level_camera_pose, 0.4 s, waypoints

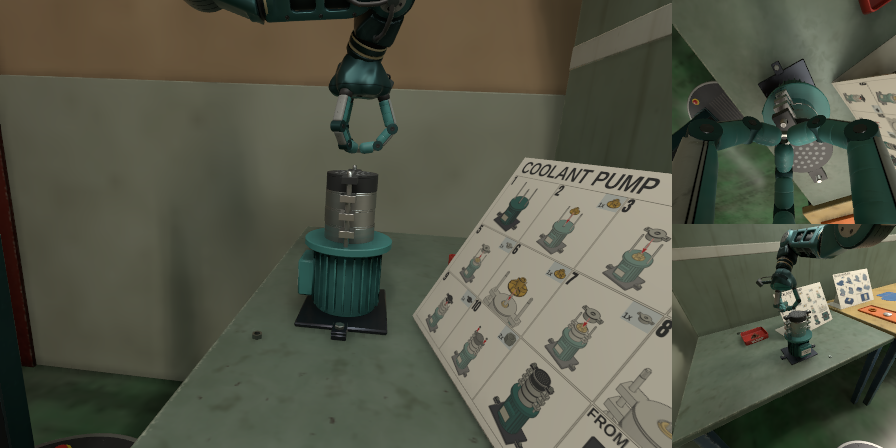R 35 32 651, 0 100 0, 43 0 -90, 8, tips 0 -12 135, 11 6 135, -11 6 135. Base. Camera 287, 1 23 97, 100 -5 0
R509508413500600500543500410008t500500500i500500500m500500500 B500500500

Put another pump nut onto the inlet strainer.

R509513413500600500543500410000t500504498i493495494m507495494
